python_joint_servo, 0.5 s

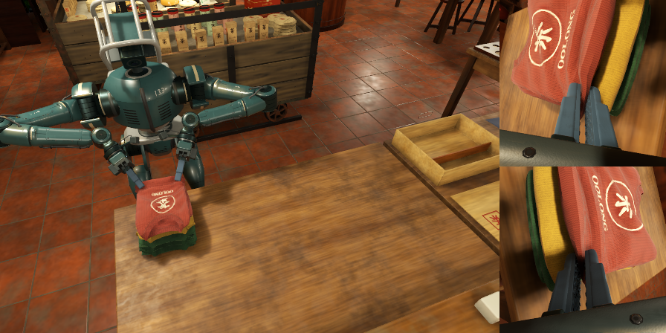R joints 113 49 -114 140 -141 53 13, 429 -73 915, 69 43 -59, 65 -1 76, 7. L joints 97 48 -97 138 -140 61 4, 436 56 914, 69 -43 -59, -65 -1 -76, 7. Torso joints 260. Base. Camera 1260 67 1691, -70 22 -68, 31 95 -2
right.servo_j([1.978, 0.854, -1.985, 2.447, -2.458, 0.932, 0.225])
right.gripper.move(0.007)
left.servo_j([1.687, 0.830, -1.689, 2.405, -2.436, 1.073, 0.077])
left.gripper.move(0.007)
torso.move(0.260)
base.move(0.000, 0.000, 0.000)

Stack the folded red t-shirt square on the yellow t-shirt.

right.servo_j([1.983, 0.856, -1.983, 2.452, -2.429, 0.932, 0.220])
right.gripper.move(0.005)
left.servo_j([1.695, 0.830, -1.683, 2.409, -2.405, 1.077, 0.074])
left.gripper.move(0.004)
